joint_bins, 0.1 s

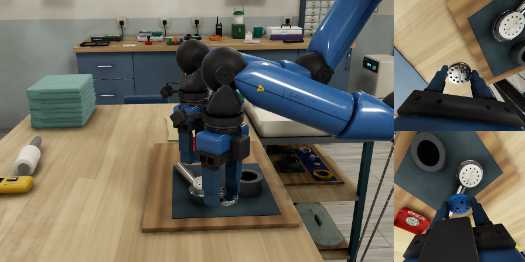R joints -12 27 80 0 -107 -125, 583 -109 101, 0 -1 -100, 68 73 0, 53. L joints -12 26 85 0 -111 143, 570 113 116, 0 0 -100, -76 -66 0, 55. Torso joints 815. Base. Camera 734 749 473, -17 -92 -34, -98 18 -1

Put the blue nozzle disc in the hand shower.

123 129 126 129 127 130 112 128 128 128 128 128 128 117 128 128 128 128
